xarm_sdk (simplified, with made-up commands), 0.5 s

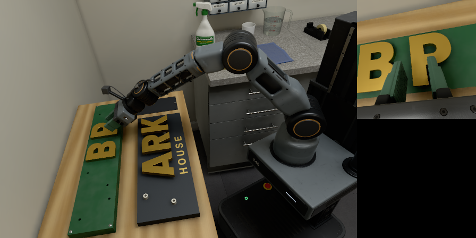R 620 -365 937, 76 -27 -58, -34 -94 0, 33. Base. Camera 654 380 1523, -29 -70 -65, -89 45 -9
arm.set_servo_cartesian([619.6, -364.9, 937.2, 179.8, -54.2, -19.5])
arm.set_gripper_position(298)
base.move(0.0, 0.0, 0.0)

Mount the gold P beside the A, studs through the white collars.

arm.set_servo_cartesian([629.6, -368.1, 915.5, 179.8, -54.2, -19.5])
